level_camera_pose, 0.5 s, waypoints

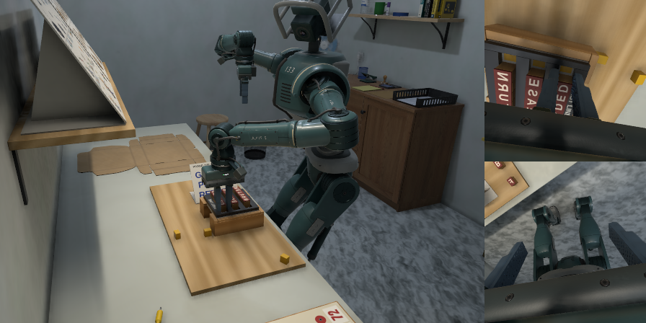R 9 338 1452, 0 100 0, -7 0 100, 110. L -48 540 968, 0 100 0, -93 0 -37, 19. Base. Camera 628, 0 39 92, 100 -1 0
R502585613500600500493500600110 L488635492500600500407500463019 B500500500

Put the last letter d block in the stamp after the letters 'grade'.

L488635492500600500407500463034
